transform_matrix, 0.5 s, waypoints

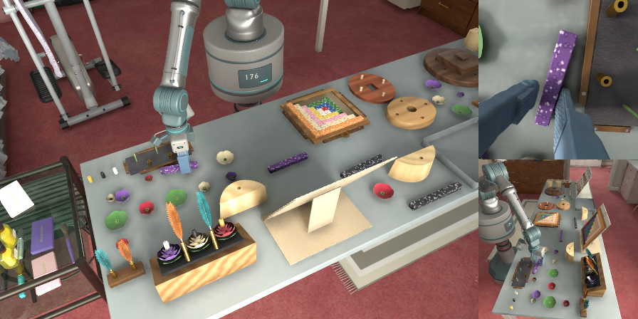R 564 -386 16, 1 0 -100, -100 8 -1, 27. Base. Camera 1384 -395 860, -67 15 -73, 27 96 -5
matrix: -0.080 -0.997 0.006 0.564 -0.997 0.080 -0.004 -0.386 0.004 -0.006 -1.000 0.016; gripper: 0.027
base: 0.000 0.000 0.000

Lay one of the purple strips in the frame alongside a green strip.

matrix: -0.080 -0.997 0.005 0.564 -0.997 0.080 -0.004 -0.385 0.004 -0.005 -1.000 0.019; gripper: 0.013
